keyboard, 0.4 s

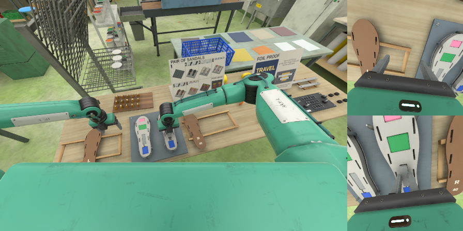R -29 648 303, 0 100 -1, 97 0 24, 19. L -357 604 298, 0 100 0, 97 0 23, 86. Base. Head 0 57. Camera 1505, 0 84 55, 100 0 0

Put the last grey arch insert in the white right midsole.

R> f8 x4
